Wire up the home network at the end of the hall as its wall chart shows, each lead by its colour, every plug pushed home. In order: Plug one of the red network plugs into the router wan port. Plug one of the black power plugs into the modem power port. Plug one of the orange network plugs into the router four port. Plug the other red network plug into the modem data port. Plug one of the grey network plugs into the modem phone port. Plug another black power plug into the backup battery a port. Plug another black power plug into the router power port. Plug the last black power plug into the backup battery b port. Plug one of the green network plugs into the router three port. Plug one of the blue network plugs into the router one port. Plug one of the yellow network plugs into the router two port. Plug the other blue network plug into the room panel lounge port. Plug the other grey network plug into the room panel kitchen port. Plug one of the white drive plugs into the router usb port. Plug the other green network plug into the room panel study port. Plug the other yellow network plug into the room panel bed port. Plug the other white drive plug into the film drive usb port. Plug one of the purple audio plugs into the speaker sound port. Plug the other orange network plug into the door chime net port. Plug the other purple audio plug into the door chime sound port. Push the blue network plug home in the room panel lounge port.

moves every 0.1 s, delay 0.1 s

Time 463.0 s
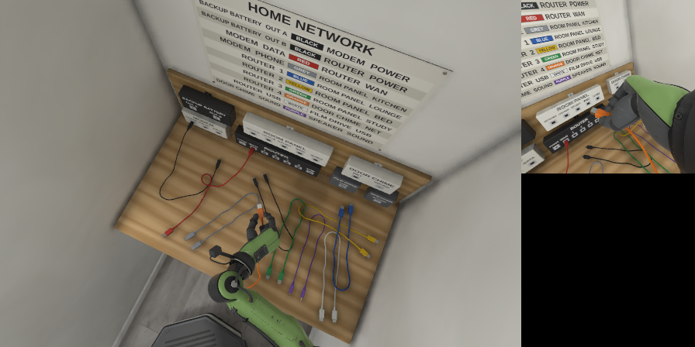C572 R500734301494562578596481522003t518534625i516559625m506545563r490543556e528735207

R521454536514499498500t501527489i505474488
R522454536514499500500t502530487i506471486
R523455536515499504500t501529487
R523456535515499506500
R521462530514499507500
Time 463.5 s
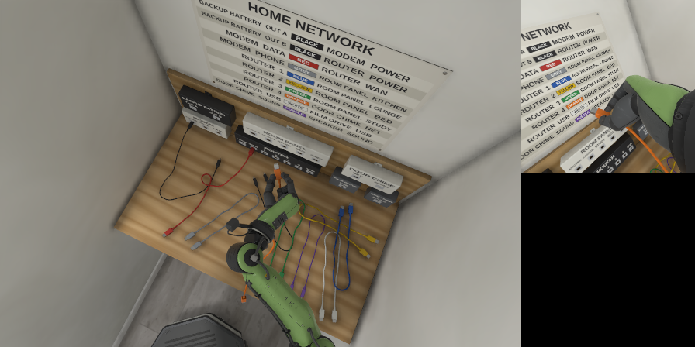C572 R512707323492538592596478518002t518535625i516559625m506545563r490543556e528727218

R518469523512499507500
R514477516509499506500
R510483511507499504500
R506490505t500525490i505473488
Rt499517494i504481492m500500499
